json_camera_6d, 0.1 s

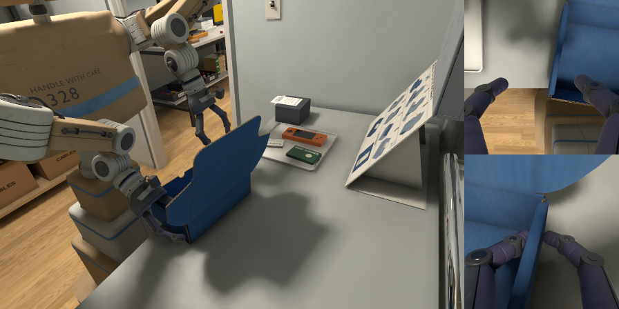R -117 185 643, 73 69 -4, -51 50 -69, 11, tips 0 -18 146, 0 9 147. L -39 -49 791, 39 84 38, -50 54 -68, 76, tips 0 46 146, 0 -47 146. Base. Camera 525, -8 -83 -54
{"right": {"position": [-0.117, 0.185, 0.643], "rotation": [0.456, -0.526, -0.718, -0.514, 0.503, -0.694], "gripper": 0.011, "thumb": [0.000, -0.018, 0.146], "index": [0.000, 0.009, 0.147]}, "left": {"position": [-0.039, -0.049, 0.791], "rotation": [0.774, -0.079, -0.628, -0.498, 0.536, -0.681], "gripper": 0.076, "thumb": [0.000, 0.046, 0.146], "index": [0.000, -0.047, 0.146]}, "base": [0.000, 0.000, 0.000]}

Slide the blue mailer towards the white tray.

{"right": {"position": [-0.116, 0.186, 0.640], "rotation": [0.454, -0.523, -0.721, -0.522, 0.500, -0.691], "gripper": 0.000, "thumb": [0.000, -0.010, 0.143], "index": [0.000, -0.001, 0.142]}, "left": {"position": [0.002, -0.084, 0.828], "rotation": [0.764, -0.100, -0.637, -0.475, 0.581, -0.661], "gripper": 0.075, "thumb": [0.000, 0.046, 0.146], "index": [0.000, -0.046, 0.146]}, "base": [0.000, 0.000, 0.000]}
